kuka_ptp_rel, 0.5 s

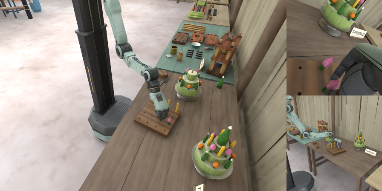R joints 30 23 73 -5 -59 9, 654 -328 79, 0 0 -100, 79 -61 0, 8, tips 20 37 149, 21 76 150, 8 52 90, -13 49 80. Torso joints 713. Base. Camera 864 -994 847, -34 67 -66, 88 47 2

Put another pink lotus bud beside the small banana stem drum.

PTP_REL {A1 -0.04, A2 0.00, A3 3.28, A4 0.14, A5 -3.25, A6 -0.29}
GRIP(0.0)
SET_thumb({thumb_x 0.0, thumb_y 3.9, thumb_z -0.7})
SET_index({index_x 0.0, index_y -2.4, index_z -0.6})
SET_middle({middle_x 0.0, middle_y 0.0, middle_z -4.1})
SET_ring({ring_x 0.0, ring_y -0.3, ring_z -4.0})
